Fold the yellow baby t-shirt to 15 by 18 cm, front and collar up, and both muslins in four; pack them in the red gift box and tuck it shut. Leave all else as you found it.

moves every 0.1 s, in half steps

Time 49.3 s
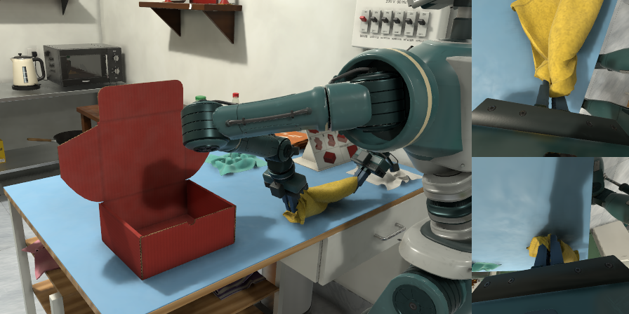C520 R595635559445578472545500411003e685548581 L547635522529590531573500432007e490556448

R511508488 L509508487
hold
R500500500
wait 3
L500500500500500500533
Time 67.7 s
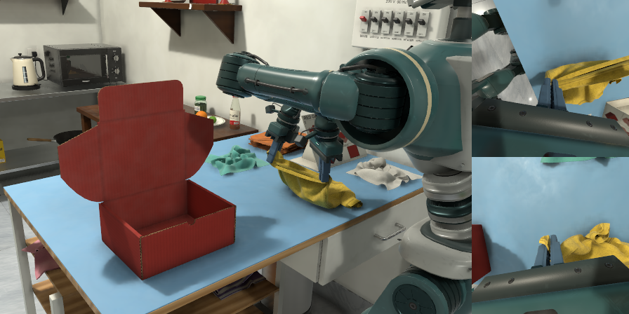C520 R532620572470595504560515578003e619544581 L568619533508599512474490596003e505538487

R460542466501498503500 L460546466497500501500
R460540466499500504500 L460544466496500502500
R457540467 L458542465496500502500e483512472
R458540465498500503500 L457540464496500502500e481508468
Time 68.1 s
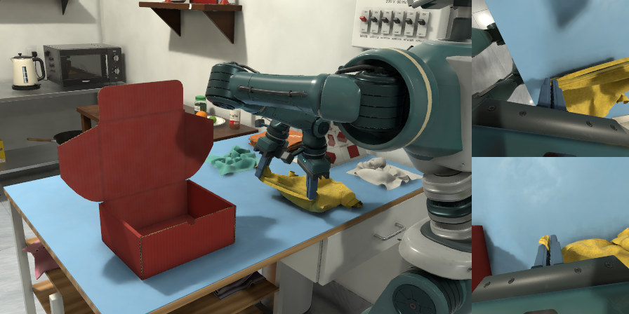C520 R523629564468595504560517579003e609551574 L559629526507599510475492596003e499543479

R457538464498498503500 L455540463496500502500e479518462
R457536464 L456540461496500502500e478530454
R457534464498500503500 L457538464e480534451
R465526470 L464530471497500501500
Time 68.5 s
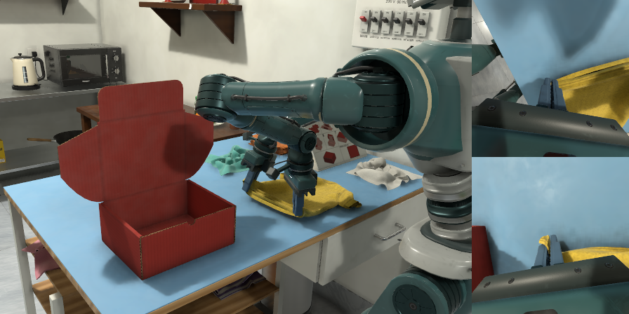C520 R514637557467594502559519579003e601558565 L549637518505600508475494597003e495548469

R476518479 L476520479
R487510491 L488510489
R495504497
L500500500499500502500
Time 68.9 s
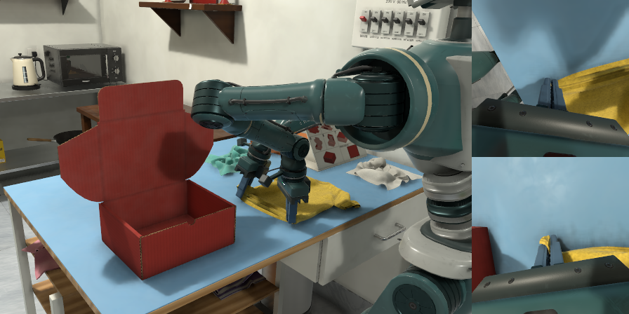C520 R510640554466594502559519579003e597560561 L545640515505600507475494597003e493549466

hold
hold
R500498500500500500532 L500500500500500500532
hold
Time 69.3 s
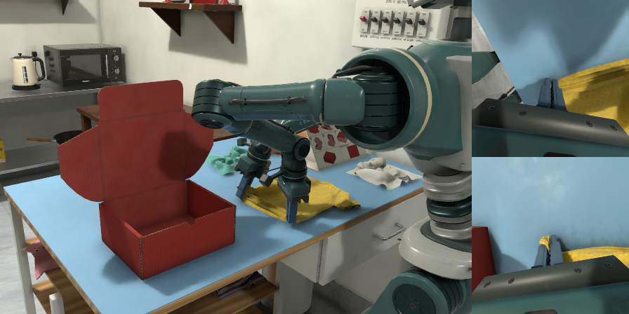C520 R510640554466594502559519579007e597560561 L545640515504600507475494597006e494549466

hold
hold
hold
hold
